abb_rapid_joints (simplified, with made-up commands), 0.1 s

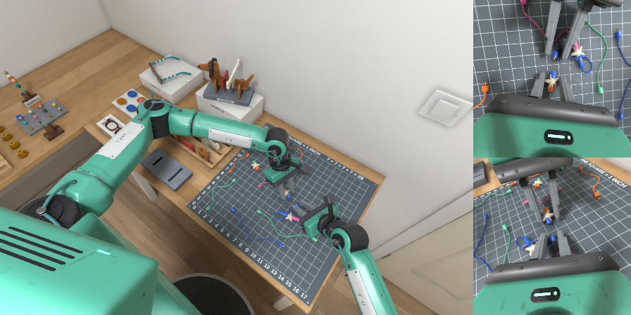R joints 38 42 -54 109 -104 46 -27, 566 -62 826, 27 78 -57, 95 -32 0, 23. L joints 75 26 -88 91 -88 67 -44, 582 -2 828, -10 -40 -91, -97 26 0, 30. Torso joints 590. Base. Camera 183 -135 1637, 41 37 -83, 63 -77 -3
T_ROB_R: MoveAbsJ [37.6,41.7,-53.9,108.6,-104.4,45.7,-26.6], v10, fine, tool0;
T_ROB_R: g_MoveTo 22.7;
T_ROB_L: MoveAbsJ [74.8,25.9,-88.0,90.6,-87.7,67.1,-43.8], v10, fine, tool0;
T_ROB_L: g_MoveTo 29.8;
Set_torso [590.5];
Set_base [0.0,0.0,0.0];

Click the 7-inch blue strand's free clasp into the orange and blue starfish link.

T_ROB_R: MoveAbsJ [37.2,41.5,-54.1,108.1,-104.5,45.2,-27.2], v60, fine, tool0;
T_ROB_L: g_MoveTo 0.0;
